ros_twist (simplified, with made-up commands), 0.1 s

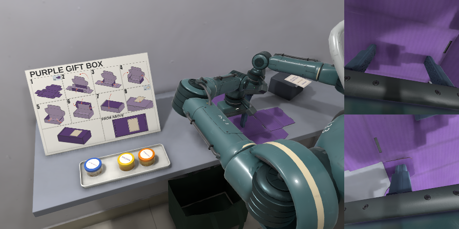R 602 -83 866, 0 23 -97, -1 97 23, 0. L 518 23 855, 1 0 -100, 0 100 0, 99. Base. Camera -182 501 1569, 74 -26 -62, -34 -94 -1

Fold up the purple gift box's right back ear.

right_twist: {linear: {x: -0.097, y: -0.053, z: 0.068}, angular: {x: -0.17, y: 0.00, z: 0.00}}
right_gripper: {position: 0.000}
left_twist: {linear: {x: 0.000, y: 0.000, z: 0.000}, angular: {x: 0.00, y: 0.00, z: 0.00}}
left_gripper: {position: 0.100}
cmd_vel: {linear: {x: 0.000, y: 0.000}, angular: {z: 0.00}}
